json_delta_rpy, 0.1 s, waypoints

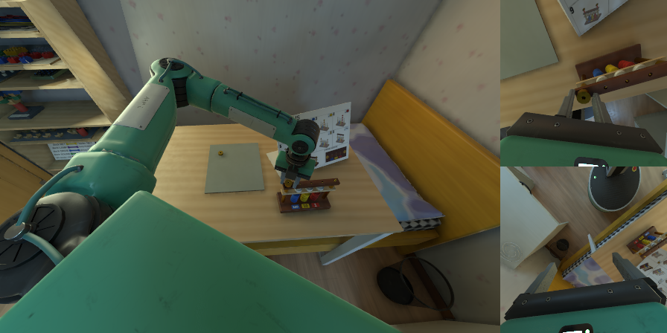R 375 -419 463, 0 0 -100, 0 100 0, 110. L 475 60 166, 0 0 -100, 7 -100 0, 34. Base. Head 27 51. Camera 122 32 659, 56 29 -78, 45 -89 0

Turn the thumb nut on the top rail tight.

{"right": {"position": {"x": 0.0, "y": 0.9, "z": 0.3}, "rotation": {"roll": -0.1, "pitch": -0.1, "yaw": 0.0}}, "left": {"position": {"x": -0.1, "y": -0.2, "z": -0.3}, "rotation": {"roll": 0.1, "pitch": 0.0, "yaw": 26.0}}, "base": {"forward": -0.1, "left": 0.1, "turn_left": 0.0}, "head": {"pan": -0.2, "tilt": 0.0}}
